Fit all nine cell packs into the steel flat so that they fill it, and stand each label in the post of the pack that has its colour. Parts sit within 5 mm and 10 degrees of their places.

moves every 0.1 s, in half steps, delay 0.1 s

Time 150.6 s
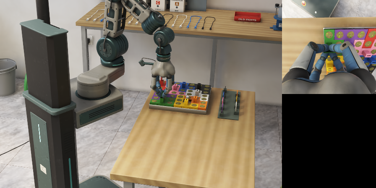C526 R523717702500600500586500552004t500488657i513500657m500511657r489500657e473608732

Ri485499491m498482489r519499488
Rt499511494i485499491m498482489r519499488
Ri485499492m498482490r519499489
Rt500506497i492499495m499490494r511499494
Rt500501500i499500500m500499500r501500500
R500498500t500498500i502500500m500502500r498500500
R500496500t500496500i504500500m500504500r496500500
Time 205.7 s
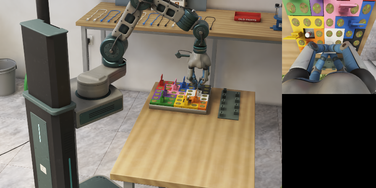C526 R564714720501600502584498553004t500488657i512500656m500512656r489500657e500616729

R500510500i488502493m502487493r520502487
R500510500t501512493i488502494m502488493r520502488
R500512500t501512493i488502494m502488493r520502488
Rt501512493i488502493m502488493r520502487
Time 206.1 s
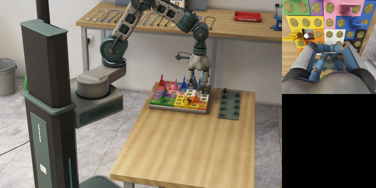C526 R564717720501600502584498553004t500488657i512500656m500512656r489500657e501617729

Ri488502493m502488493r520502487
R500500500i488502494m502488494r520502488
Ri488502494m502488494r520502488
Ri488503494m502488494r520502488
Rt500507496i493502496m502493496r512502493
Rt500501499i499500499m500499499r502500499
R500498500t500498500i502500500m500502500r498500500
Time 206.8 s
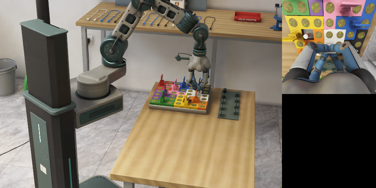C526 R564717720501600502584498553004t500488657i512500656m500512656r489500657e501617729

R500496500t500496500i504500500m500504500r496500500
R500488500t500492500i508500500m500508500r491500500
R500474500t500478500i523500500m500523500r477500499
R500454500t500476500i524500501m500524501r474500500
